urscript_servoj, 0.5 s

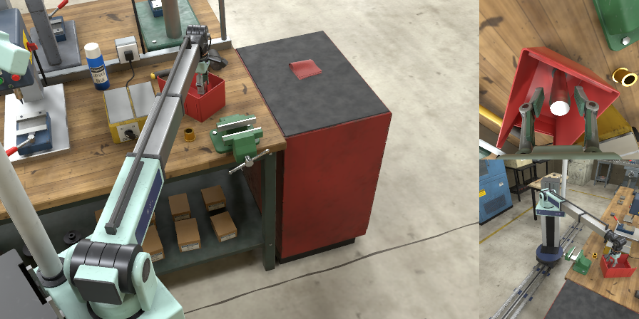R joints -41 91 247 264 0 -91 94, 778 641 114, 0 0 -100, -79 -61 0, 54. Torso joints 715. Base. Camera -110 -732 1315, 43 57 -70, 77 -64 -4
servoj([-0.7222, 1.5881, 0.247, 0.264, 0.0012, -1.5894, 1.6360])
rq_move(111)
set_torso([0.715])
set_base([0.000, 0.000, 0.0000])

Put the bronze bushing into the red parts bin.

servoj([-0.7233, 1.6460, 0.245, 0.262, 0.0012, -1.6471, 1.7321])
